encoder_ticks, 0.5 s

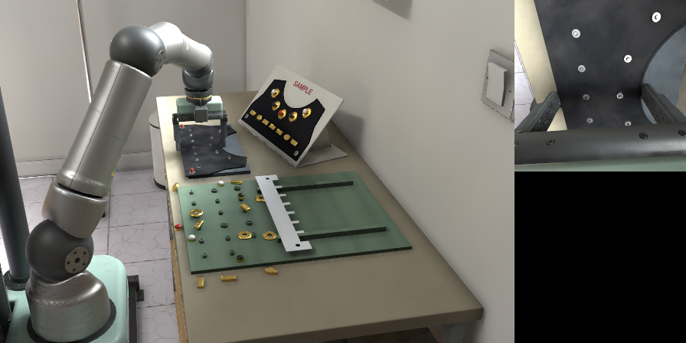R joints -37 31 28 87 -15 66 -22, 344 466 25, 0 0 -100, 100 0 0, 106. Torso joints 320. Camera 213 -959 671, 17 87 -45, 98 -19 0
1622,2398,2363,3035,1880,2800,1797,106,320

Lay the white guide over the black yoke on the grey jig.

1623,2395,2365,3027,1882,2812,1794,110,320
